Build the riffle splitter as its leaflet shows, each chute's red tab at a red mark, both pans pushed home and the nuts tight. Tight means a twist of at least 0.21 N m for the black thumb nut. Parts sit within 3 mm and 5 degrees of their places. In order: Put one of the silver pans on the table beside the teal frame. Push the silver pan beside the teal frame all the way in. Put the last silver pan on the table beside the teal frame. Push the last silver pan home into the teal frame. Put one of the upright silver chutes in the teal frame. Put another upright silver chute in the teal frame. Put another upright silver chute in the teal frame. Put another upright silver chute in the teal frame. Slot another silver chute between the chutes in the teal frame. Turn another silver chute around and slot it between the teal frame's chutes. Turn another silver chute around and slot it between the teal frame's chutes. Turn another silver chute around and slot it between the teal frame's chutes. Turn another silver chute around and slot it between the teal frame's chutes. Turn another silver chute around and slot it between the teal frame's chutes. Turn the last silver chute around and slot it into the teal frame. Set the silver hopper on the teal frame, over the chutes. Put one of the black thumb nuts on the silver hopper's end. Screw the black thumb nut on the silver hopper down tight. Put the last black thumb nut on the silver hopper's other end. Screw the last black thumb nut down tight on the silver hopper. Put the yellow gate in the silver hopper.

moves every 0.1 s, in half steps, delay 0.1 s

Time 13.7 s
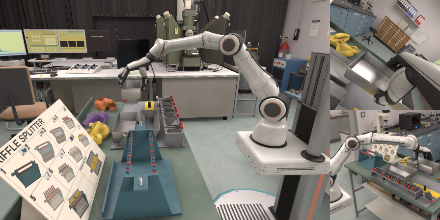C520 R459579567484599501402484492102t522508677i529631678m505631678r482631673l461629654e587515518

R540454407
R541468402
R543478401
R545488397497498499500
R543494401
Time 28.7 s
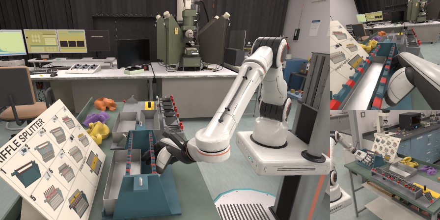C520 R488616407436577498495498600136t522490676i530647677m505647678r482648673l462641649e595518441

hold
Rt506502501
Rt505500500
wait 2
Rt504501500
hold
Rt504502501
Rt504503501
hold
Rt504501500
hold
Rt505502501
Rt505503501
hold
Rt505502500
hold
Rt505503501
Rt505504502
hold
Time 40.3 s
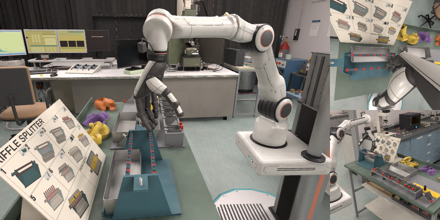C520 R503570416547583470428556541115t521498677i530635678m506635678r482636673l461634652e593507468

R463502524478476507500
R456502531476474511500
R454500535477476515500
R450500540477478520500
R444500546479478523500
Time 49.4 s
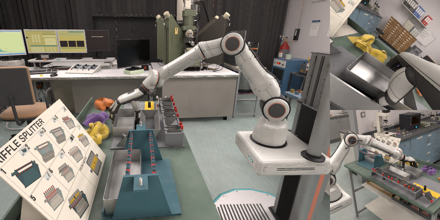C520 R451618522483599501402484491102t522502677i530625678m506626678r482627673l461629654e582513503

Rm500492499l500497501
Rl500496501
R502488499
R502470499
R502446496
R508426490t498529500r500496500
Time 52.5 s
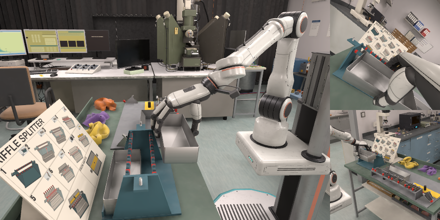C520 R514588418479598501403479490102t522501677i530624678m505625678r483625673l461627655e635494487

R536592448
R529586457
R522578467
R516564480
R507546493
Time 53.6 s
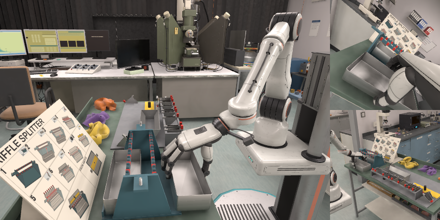C520 R522617405479598500403479490102t522501677i530624678m505625678r483625673l461627655e622496472

hold
R500498504m501494500l500498501
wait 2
Rr500496500l500501500
hold
R499496503
R493492507501502502500
R485490510502504503500
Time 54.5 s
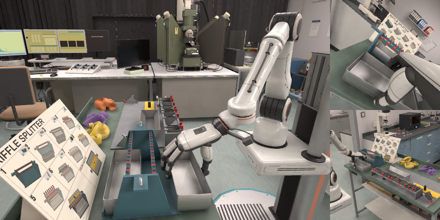C520 R522617406479598501403479490102t521501677i530624678m506625678r482626673l461628655e622496473

R481496508500502504500
R481502503499500506500
R484502501
R489500498
R494498499t500530500
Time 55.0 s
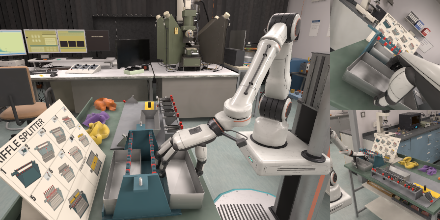C520 R516618406476597501403476491102t521501677i530624678m506625678r482626673l461628655e620497471

R499498503
hold
hold
R506498501499500503500t500522501i499490500m500495500r500497500
R508498502499500506500t500507501i500497500m500498500r500499500
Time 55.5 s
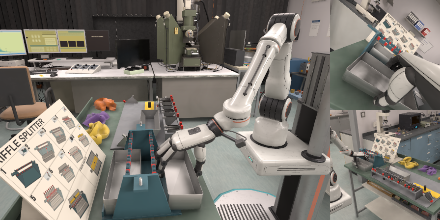C520 R516618406476597501403476491102t521501677i530624678m506625678r482626673l461628655e619497470

R508498502499500510500t500499500i500501500m500501500r500501500
R507496503500500512500t500499500r500502500l500502499
R507492503499500513500t500499500i500502500m500502500r500503500l500503499
R507492503498500516500t500499500i500502500m500503500r500503500l500505498
R507492503498500516500t500496500i500508500m500507500r500507500l499509497
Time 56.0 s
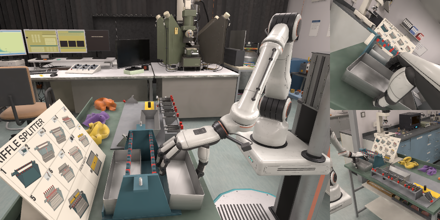C520 R517617407466594500406466492108t522498677i530626678m506627678r482629673l462628655e620497470

R506490501498500516500t500492500i500515500m500515500r500513500l499513494
R507486503499500513500t500488499i500515500m500517500r500513500
R511484502498500508500i500507500r500511500l499509496
R524482504t500497499i500504499r500506500l499508496
R537478505t500501500l499508496
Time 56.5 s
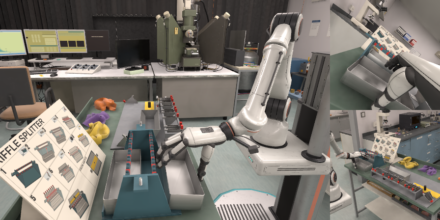C520 R519613407455589499411455492136t522485675i530644678m506646678r482646673l461640650e622497471

R552474507501504497500
R556472509500510496500l499504498
R539476505497520492500
R518486502495530489500
R508494502495534489500
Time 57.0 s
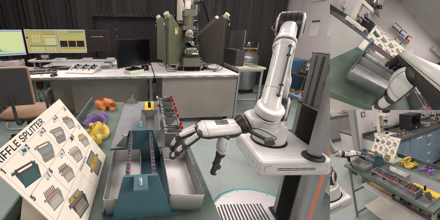C520 R530607408457590502410457503136t521486676i530646677m506647678r482647673l461646647e629495477

R508494502493534490500
R507494503492534488500
R507494503491536489500
R506492501492536491500
R506494501493534493500
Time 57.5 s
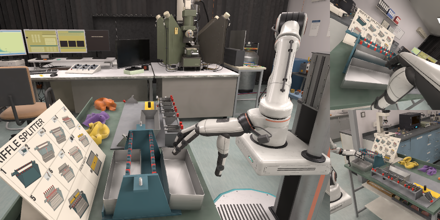C520 R533605408467594507413467537136t521487676i530646677m506647678r482647673l460646647e626496471

R505494504491534494500
R505494504490534495500
R508498505490534495500
R512500507490534495500
R512502507490536495500
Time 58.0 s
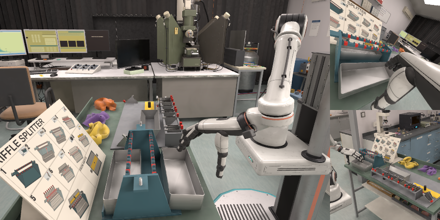C520 R535605409474596508429476566136t521487676i530646677m506647678r482647673l460646647e622498464

R508502505488534496500
R505504504489534498500
R505504504490534499500
R507506503488534500500
R508506505488534500500
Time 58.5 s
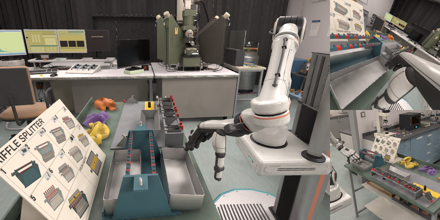C520 R537606409478597505455485588136t521487676i530646677m506647678r482647673l460646647e618500459

R507506507488534500500
R506506506487534501500
R508508505488534503500
R508510505489532502500
R507510503492524503500
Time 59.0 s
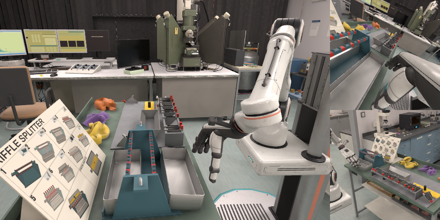C520 R539608410477597501486496599136t521487676i530646677m506647678r482647673l460646647e615502455

R505514504496516500500
R505528504497508499500
R501536502
R488530500
R471518500
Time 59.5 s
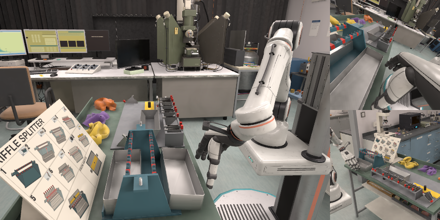C520 R540615410476597501497499600136t521487676i530646677m506647678r482647673l460646647e612504453

R461506499
R458498498
R454494499
R446494497499500503500
R442492495
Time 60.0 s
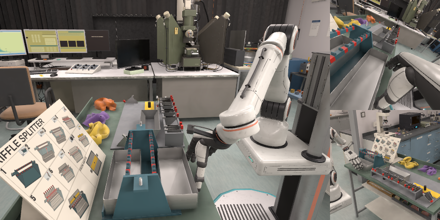C520 R528616410476597501497499600136t520486675i529647677m506647678r482647673l460646647e607507449

R442490495499500503500
R448492498t502499500
R464496500500500504500
R480496499i501501500
Rt502500500
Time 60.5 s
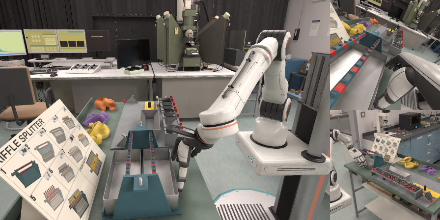C520 R515615408475597501497498600136t521486675i530647677m506647678r482647673l460646647e600512446

hold
hold
R499498503498500501500
R497498502t502502500i501500500
R494498502t502504501
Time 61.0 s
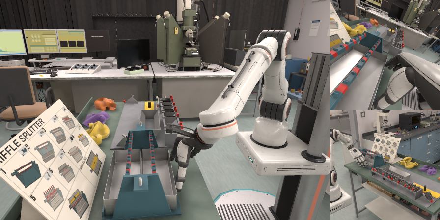C520 R515615408474597501497499600136t521486675i530647677m506647678r482647673l460646647e600512446

R491498501t503504501i500499500
R489498502498500501500i500499500
R489498502
R501498502500500500500t506502501i501497501
Rt507502501i502495502
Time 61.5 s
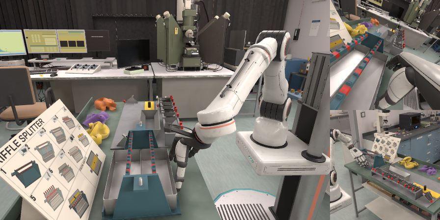C520 R513615408474597500496499600136t518489676i528648677m506647678r482647673l460646647e599513446

Rt507502501i502494502
Ri502495501
Rt507501500i502496501
Ri501496501
Ri501493502
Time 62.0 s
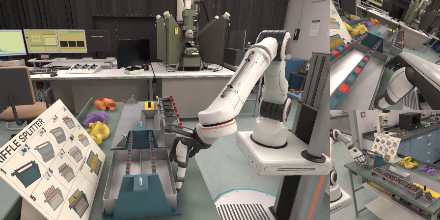C520 R514615408474597500496499600135t521489676i530643678m506647678r482647673l460646647e599512446

Rt507502501
hold
hold
R497498502
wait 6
Ri501498500
hold
Rt507502500i501500500
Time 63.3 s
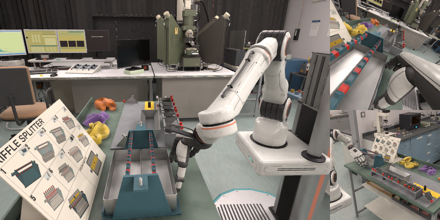C520 R514615408475597500496499600132t521489676i529638679m506647678r482647673l460646647e599512446

hold
Ri501499501
Rt507502501
Rt507503502i501497501
Rt507503501i501499500
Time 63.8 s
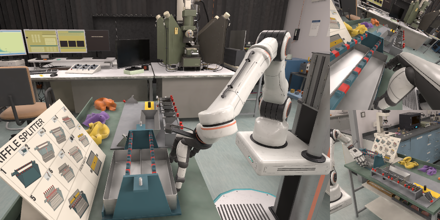C520 R514615408475597500496499600132t522489676i529638680m506647678r482647673l460646647e599512446

Rt507501500i502501499
Ri502502499
Rt507502500i501500500
Rt506501500i501498501
Rt506502501i501497502
Rt505502501i501498501
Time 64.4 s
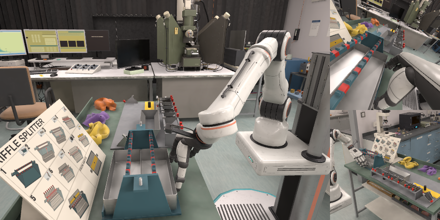C520 R514615408475597500496499600132t522489675i530639680m506647678r482647673l460646647e599512446

Ri501501500
Rt505502501i501503499
Rt504502500i502505498
Ri502506498
Ri502508497
Rt505503502i502510497
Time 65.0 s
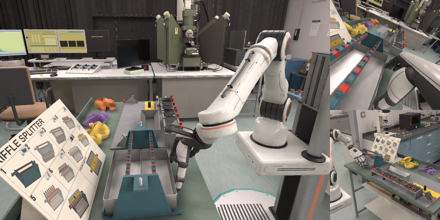C520 R514615408474597500496499600131t521490675i529638680m506647678r482647673l460646647e599512446

Rt505503502i502511497
Rt505502501i502512496
Rt505500500i502509497
R505492504499502503500i502506498
R516480506
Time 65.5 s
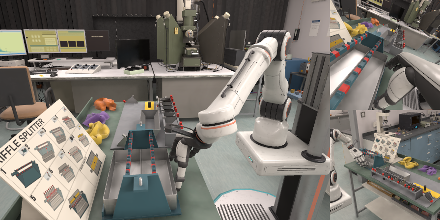C520 R514615408474597500496499600136t521490676i530647677m506647678r482647673l460646647e599512446

R518460505t504501500
R514444503t501500500i499497501
R508444502501500497500t497496500i498495502
R506456501
R503476501t497497500
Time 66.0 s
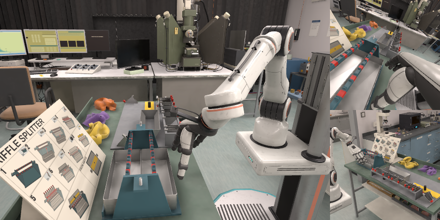C520 R517603408474597500496499600136t523487676i530647677m506647678r482647673l460646647e603508450

hold
hold
hold
hold
Rm500497500
Ri497503499m500468495r500482501l500495503
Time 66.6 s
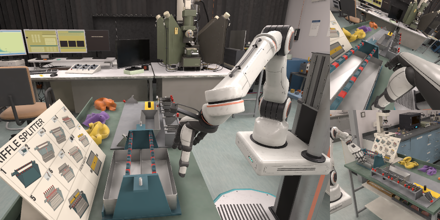C520 R517602408474597500496499600136t521486676i530645678m506647678r482647673l460646647e604508450

Rt500499500i494503499m500437475r500445490l503461509
Ri493503498m502429443r503416450l509422490
Rt500499500m503455439r504437427l510421448
Rm502483460r503474445l504457436
Rl500494458
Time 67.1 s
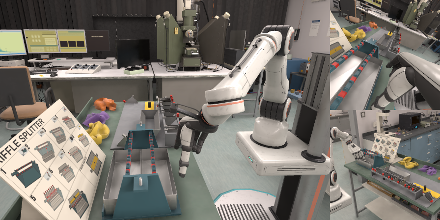C520 R517602408474597500497499600098t521485675i522644678m508563614r486557610l470554614e604508450

Rm500499495l499504486
Rt500503501i500501500r500501493l501501493
R501490502t500510501i499495500
R499480503t500515501i499490500
R501476509500498500500t500512500i500488500
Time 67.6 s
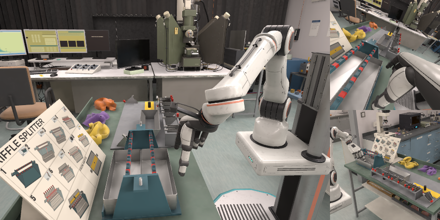C520 R517600408474597500497499600086t521493677i521639678m508562606r486557594l470555585e604508450

R502480518500492500500t500511500i500489500
R503484527499486498500t500512500i500488500
R504492536501480497500t500513500i500489500
R504498540501476497500t500511500i500489500
R506500542500474496500t500509499i500488493
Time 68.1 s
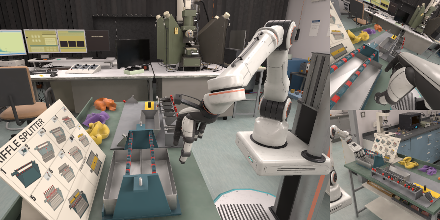C520 R518597414476597497484499599056t521513677i521619678m508562606r486557594l470555584e608504456

R505498544501474494500t500509494i500488487
R506498542502476496500t500510487i502489480
R504498543502474496500t500508485i502490486
R505498544502474496500t500503492i502490493
R505500544502474496500t501505491i501491499
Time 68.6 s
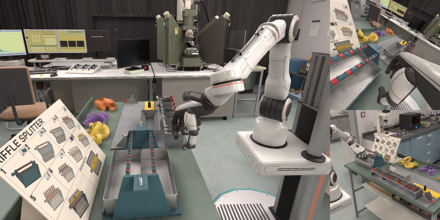C520 R519597425482598492459500591030t522529662i523599657m508562605r486557594l470555584e616498468

R506500542503474498500t503510493i501495500
R506498542503476498500t502511495i500497500
R506498542502476496500t501508499
R504500543502474496500t499497501i501495498m500500499r500500499l501500499
R504500543503474498500t500499500i500499500m500501500r500501500l501500500
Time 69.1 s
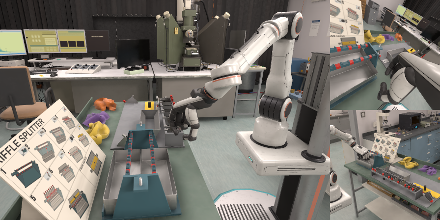C520 R520598436488599490438500578015t524541655i524592657m508561605r486557594l470555584e625495479

R506498542503476498500t500500499i500498500
R504498543503474498500t501508497i501495498m500500498r500501497l500501498
R504500543503474498500t501503500i500501500m500500501r499500500l500500501
R506500542503474498500r500500501l500500501
R506500542504476500500i499503501
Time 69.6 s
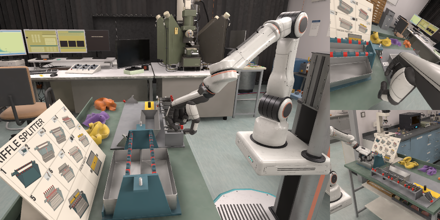C520 R522598447494599491420501560012t524543654i525590656m509561604r486557593l470556584e635494487

R504500540504476500500
R504500540503474498500
R503498541504474500500
R504498543504474500500
R506500542504476500500
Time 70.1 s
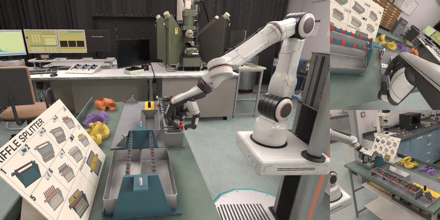C520 R523599458498600494408500538013t525542655i525591656m509562605r486557594l470556585e644495491

R506502539504476500500
R504500540504474500500
R506500542504474500500
R504500540504476500500
R504500540504476500500
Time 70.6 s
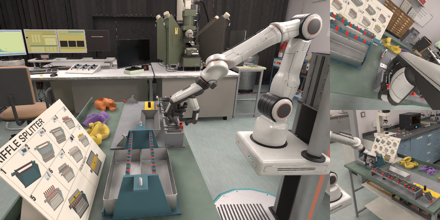C520 R524599469500600497401501515013t525542655i525591656m509562605r486557594l470556585e651496490

R503502538504476500500
R505504533504478500500
R505506526504482500500
R504510517503490501500
R502514511501496502500
